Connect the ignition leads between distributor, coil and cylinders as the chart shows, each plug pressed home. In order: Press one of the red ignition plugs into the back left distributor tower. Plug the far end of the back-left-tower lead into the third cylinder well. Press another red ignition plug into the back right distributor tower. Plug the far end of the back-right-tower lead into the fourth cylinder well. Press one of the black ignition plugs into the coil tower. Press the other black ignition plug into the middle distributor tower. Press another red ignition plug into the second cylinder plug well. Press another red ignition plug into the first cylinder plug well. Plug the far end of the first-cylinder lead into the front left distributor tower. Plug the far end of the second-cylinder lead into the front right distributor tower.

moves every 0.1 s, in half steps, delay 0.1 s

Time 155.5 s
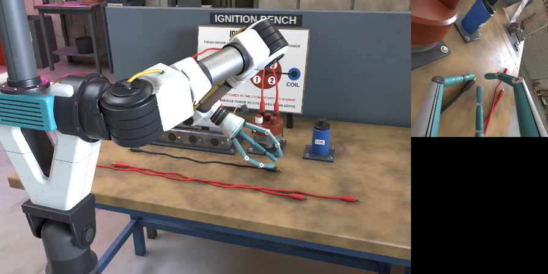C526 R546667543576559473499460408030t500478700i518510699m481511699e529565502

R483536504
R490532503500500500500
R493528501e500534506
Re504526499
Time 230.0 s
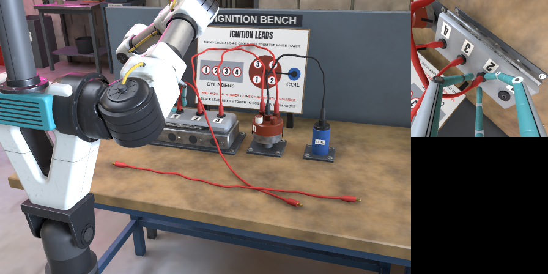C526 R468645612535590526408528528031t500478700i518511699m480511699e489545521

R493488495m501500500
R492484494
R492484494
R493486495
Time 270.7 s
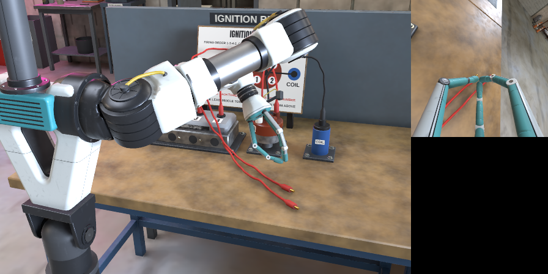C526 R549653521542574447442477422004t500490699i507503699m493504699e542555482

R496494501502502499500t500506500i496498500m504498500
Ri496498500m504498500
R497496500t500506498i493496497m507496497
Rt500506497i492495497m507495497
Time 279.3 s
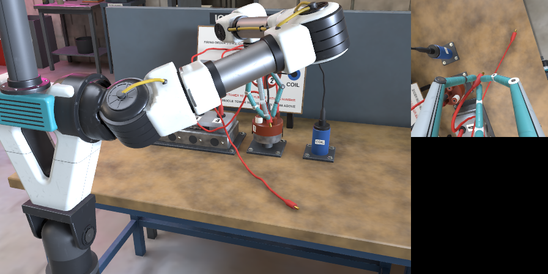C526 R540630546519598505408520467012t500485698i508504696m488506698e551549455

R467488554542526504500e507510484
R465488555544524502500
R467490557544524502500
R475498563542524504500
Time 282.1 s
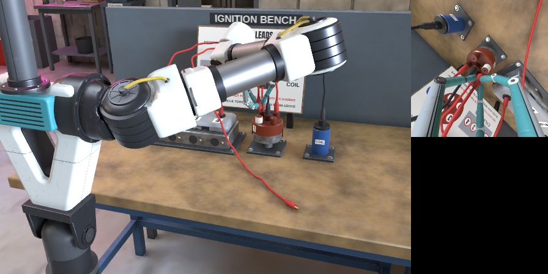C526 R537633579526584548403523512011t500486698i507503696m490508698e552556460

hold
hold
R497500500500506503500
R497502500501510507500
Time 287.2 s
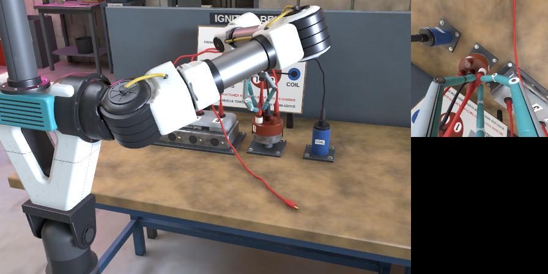C526 R537637580516596524403511523015t500483698i509504697m489510699e545552473

hold
R497494503493500504500t500502500
Ri498499499
R497496500
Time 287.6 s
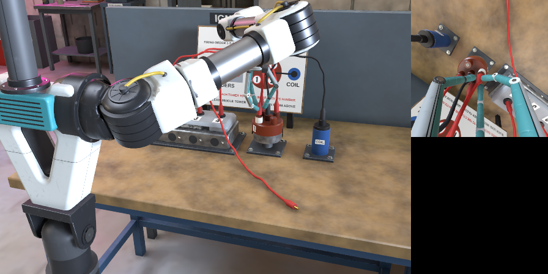C526 R538636580512598514403508522016t500483698i511505697m489510699e542551480

Rt500501499i497499498
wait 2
Ri497499499
Rt500502500i495498499
R498498501t500503500
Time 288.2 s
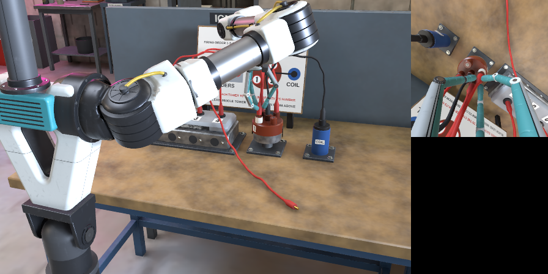C526 R538636580511599513403508522015t500484697i510505696m489510699e542551480

R500500500t500497501i503502502m499498500
Rt500505498i493496498m510491496
Rt500515494i481490492m522485490
Rt500518493i477487489m524485488
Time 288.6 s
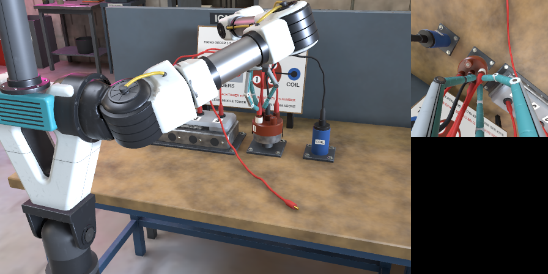C526 R538636581511598513403508522015t500484698i511506697m489507698e542551480

Rt500512496i483491493m517489492
R497498500i482491493m518489492
hold
R496498498
R496498495
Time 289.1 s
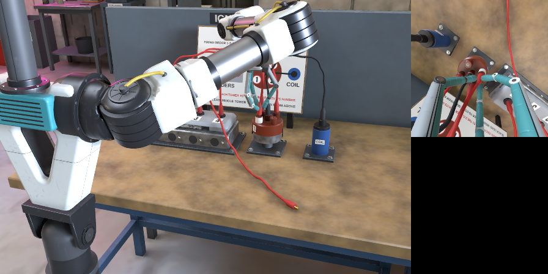C526 R538636581511599513403508522011t500486697i510505697m491506698e542552480

hold
R496500495
R495504497
R496508498
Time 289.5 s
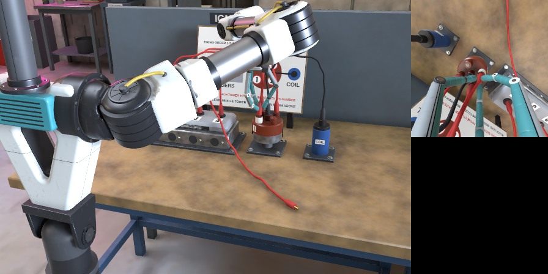C526 R538636580511598513403508522011t500486697i510505697m491506698e542552480

R496514498t500514496i481491492m520489491
R497520497t500516494i478489490m523487489
R499528498t500519493i475487488m526485487
R499532498t500520493i474486488m528485486
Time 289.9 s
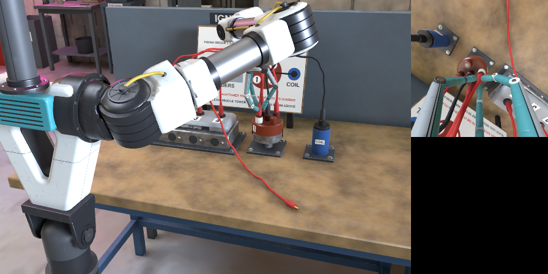C526 R538637580512598514403508522011t500486697i510505696m491506697e542552480

R499532498
R499526498
R499514498m527484487
R499506498
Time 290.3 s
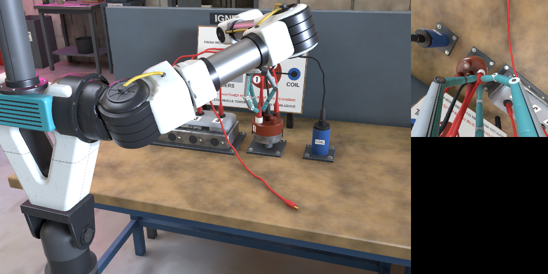C526 R538639580512598514403509522010t500486697i509504696m491505697e542553480

R499498498e497492500
R499490498e497492503
hold
hold
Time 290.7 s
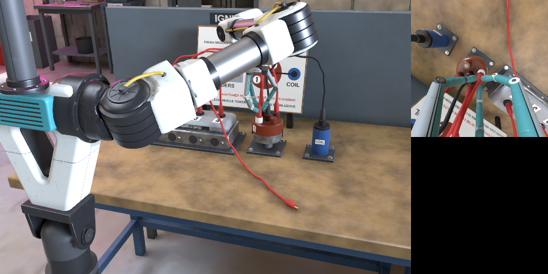C526 R538638580511598513403508522010t500486697i510505697m491506697e542552480

R497492497t500512496i482490493m519488492
Ri483490493m518489492
hold
Ri482490492
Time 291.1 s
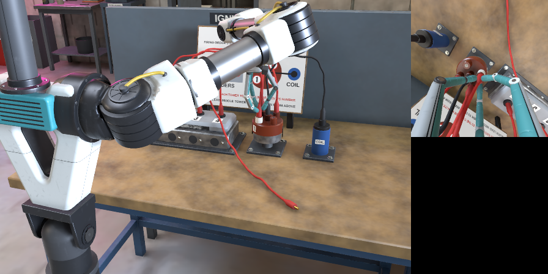C526 R538638580511599513403508522011t500486697i510505697m491506698e542552480

hold
hold
R497490497
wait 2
R496490498
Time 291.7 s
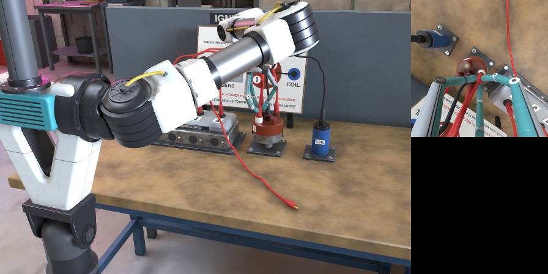C526 R538638580511599513403508522011t500486697i510505697m491506698e542552480

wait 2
R494492500
hold
R494492500
R494492500
R494496500
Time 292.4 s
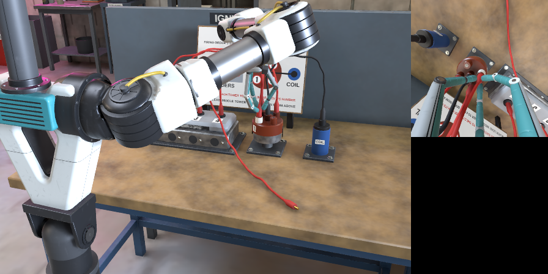C526 R538638580511599513403508522011t500486697i510505697m491506698e542551480

R494502500
R496508498
R496514498
R496520498
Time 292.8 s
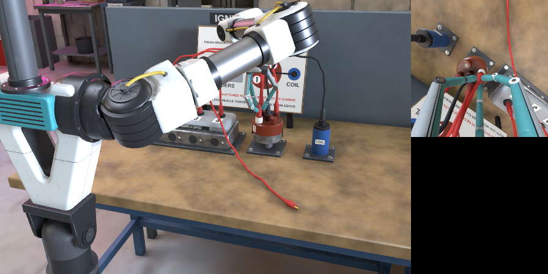C526 R538638581511598513403508522011t500486697i510505697m491506698e542552480

R496526498t500514495i478489490m521486489
R499528498t500517494i475488488m524485488
R499524498t500520493i473487488m526485487
R500516497t500521492i474487489m527486487
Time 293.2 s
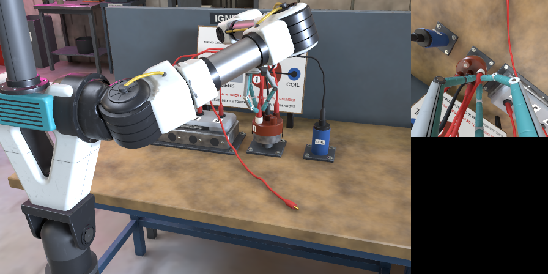C526 R537639581512598514403509522011t500485697i510503696m491504697e542553481

R500506497
R500496497
R500488497
R497488497
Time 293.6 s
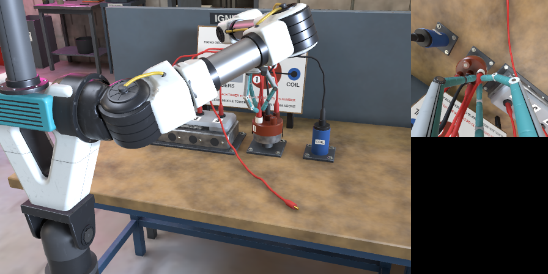C526 R537638581511598514403508522010t500485697i510504696m491505697e542553481

R497488497t500517494i477488490m523486489
Rt500512496i482491492m517489492
hold
hold
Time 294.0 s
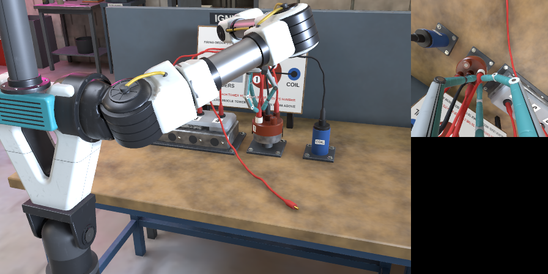C526 R537638581511599513403508522011t500486697i510504697m491505698e542552480

hold
Rt500514496i480490492m519488491
Rt500516495i477488490m522486489
Rt500519493i474486487m525484487
R496492498t500520492i472485486m527483486
R496496498
R496502498
R496508498e498502504
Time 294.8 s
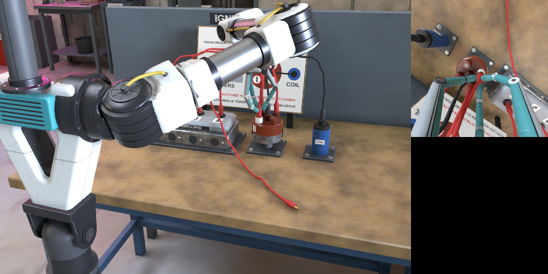C526 R537638581511599513403508522011t500486697i510504697m492505698e542552480

R497514497t500513496i480491492m518489492
R497522497t500512496i481491492m517489492
R497530497t500515495i478490490m521487490
R499532498t500518494i475488489m524486488
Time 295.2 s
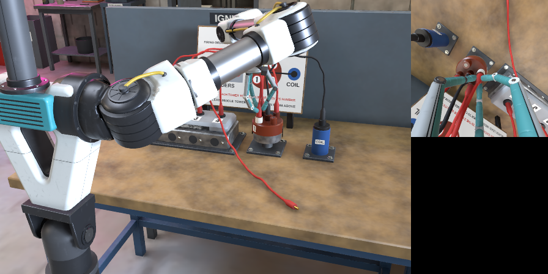C526 R537638581512598514403508522011t500485698i510504696m491505697e542552480

Rt500521492i473487487m527485486
R499522498i474488489
R500512497
R500500497
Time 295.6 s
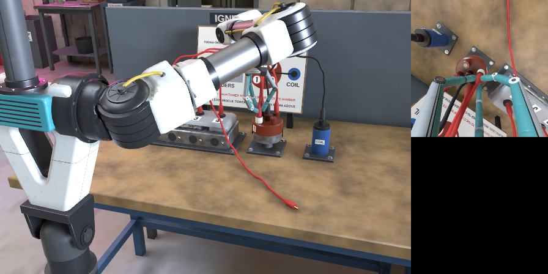C526 R537639581512598514403509522010t500485697i510503696m491504697e542553481

R500490497
R499488496
Ri474487487
R497490497t500517494i477488490m523486489
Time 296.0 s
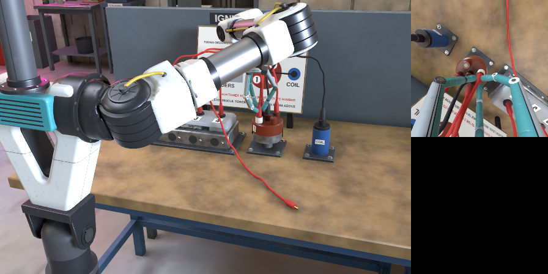C526 R537638580511599513403508522010t500486697i510504697m492505697e542552481

Rt500512496i482491493m517489492
hold
hold
Rt500507498i490495496m509494496
Rt500501500i499500500m501500500
